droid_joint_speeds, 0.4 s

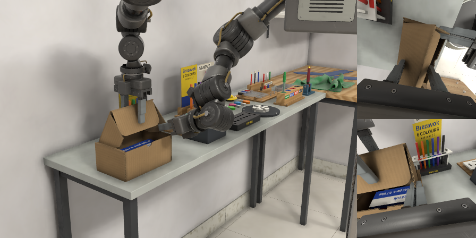R joints 49 -11 -117 68 -30 -102 154, 500 22 114, 90 -27 -33, -29 -96 0, 2. L joints 82 4 -115 66 -63 2 48, 567 90 157, 0 0 -100, -96 29 0, 55. Torso joints 890. Base. Camera -23 1189 537, 36 -88 -30, -93 -38 0

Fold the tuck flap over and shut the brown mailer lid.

[0.00, 0.00, 0.00, 0.00, 0.00, 0.00, 0.00, 0.97, 0.00, 0.00, 0.00, 0.00, 0.00, 0.00, 0.00, 0.49, 0.000, 0.000, 0.000, 0.000]
